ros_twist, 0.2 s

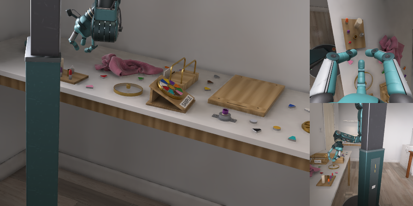R 30 332 160, -10 49 -87, 94 34 9, 25, tips 0 -22 152, 18 10 152, -18 11 152. Base. Camera -106 -1676 761, 20 90 -38, 98 -18 9

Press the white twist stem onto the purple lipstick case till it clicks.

twist: {linear: {x: -0.001, y: 0.001, z: -0.082}, angular: {x: 0.00, y: 0.00, z: 0.00}}
gripper: {position: 0.026}
thumb: {thumb_x: 0.000, thumb_y: 0.000, thumb_z: 0.000}
index: {index_x: 0.000, index_y: 0.000, index_z: 0.000}
middle: {middle_x: 0.000, middle_y: 0.000, middle_z: 0.000}
cmd_vel: {linear: {x: 0.000, y: 0.000}, angular: {z: 0.00}}
